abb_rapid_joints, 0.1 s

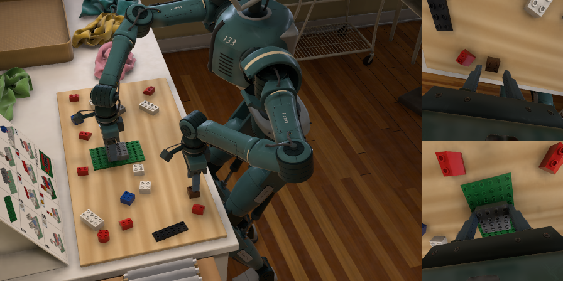R joints 95 -9 -115 58 -71 72 61, 496 82 842, -1 -1 -100, 4 -100 1, 63. L joints 86 84 -97 138 -98 83 -125, 289 301 869, 0 0 -100, -1 -100 0, 46. Torso joints 346. Base. Camera 584 1429 2035, -22 -72 -66, -96 27 3
T_ROB_R: MoveAbsJ [95.0,-8.9,-114.5,58.4,-71.2,72.3,60.7], vmax, fine, tool0;
T_ROB_R: g_MoveTo 62.5;
T_ROB_L: MoveAbsJ [86.0,83.7,-96.7,138.3,-98.1,83.1,-125.3], vmax, fine, tool0;
T_ROB_L: g_MoveTo 45.5;
Set_torso [345.5];
Set_base [0.0,0.0,0.0];

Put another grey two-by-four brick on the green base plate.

T_ROB_R: MoveAbsJ [94.9,-9.2,-114.6,58.0,-71.4,72.1,60.8], vmax, fine, tool0;
T_ROB_R: g_MoveTo 49.6;
T_ROB_L: MoveAbsJ [86.0,83.7,-96.6,138.2,-98.0,83.1,-125.4], vmax, fine, tool0;
Set_base [0.1,0.0,0.0];
